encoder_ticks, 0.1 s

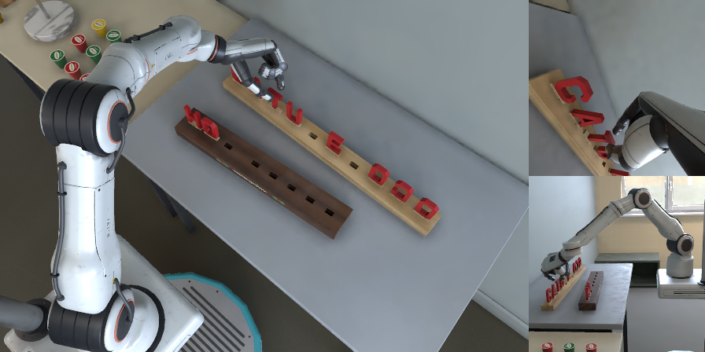R joints -30 38 88 -86 65 42, 728 151 112, 4 -65 -76, 100 -1 5, 10, tips 22 44 176, 22 89 179, 9 61 105, -14 57 94, -31 55 85. Torso joints 530. Base. Camera 193 -308 1035, 31 30 -90, 66 -75 -2
1709,2476,3048,1068,2785,2530,10,22,44,176,22,89,179,9,61,105,-14,57,94,-31,55,85,530,0,0,2048

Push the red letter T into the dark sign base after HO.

1709,2482,3054,1062,2779,2546,4,22,47,176,23,82,179,9,62,105,-15,57,93,-30,55,84,530,0,0,2048
